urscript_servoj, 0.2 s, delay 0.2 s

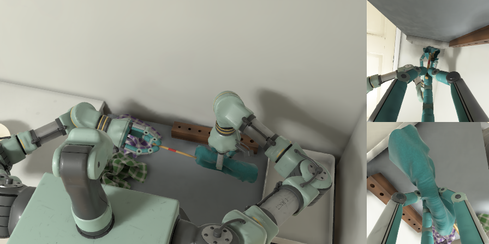R joints 66 35 -67 102 119 -128 -11, 491 -173 104, -1 0 -100, -49 87 1, 9, tips 0 -11 145, 15 10 146, -9 2 144. L joints 43 41 -56 99 -74 55 46, 469 30 148, 1 -96 -27, 77 18 -62, 2, tips 0 8 147, 9 -5 148, -8 -4 147. Torso joints 386. Camera -302 -239 1205, 63 15 -76, 24 -97 0
servoj([1.1539, 0.6036, -1.1694, 1.7843, 2.0705, -2.2351, -0.1988]) # right
rq_move(238) # right
set_thumb([0.000, -0.011, 0.145]) # right
set_index([0.015, 0.010, 0.146]) # right
set_middle([-0.009, 0.002, 0.144]) # right
servoj([0.7551, 0.7238, -0.9730, 1.7312, -1.2859, 0.9682, 0.8064]) # left
rq_move(251) # left
set_thumb([0.000, 0.008, 0.147]) # left
set_index([0.009, -0.005, 0.148]) # left
set_middle([-0.008, -0.004, 0.147]) # left
set_torso([0.386])

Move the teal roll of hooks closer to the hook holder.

servoj([1.1433, 0.6200, -1.1604, 1.7840, 2.0629, -2.2313, -0.2203]) # right
rq_move(255) # right
set_thumb([0.000, -0.003, 0.141]) # right
set_index([0.001, 0.001, 0.139]) # right
set_middle([0.001, -0.001, 0.139]) # right
servoj([0.7531, 0.7401, -0.9643, 1.7343, -1.2739, 0.9821, 0.7933]) # left
rq_move(255) # left
set_thumb([0.000, 0.001, 0.144]) # left
set_index([-0.001, 0.001, 0.142]) # left
set_middle([0.002, 0.002, 0.142]) # left
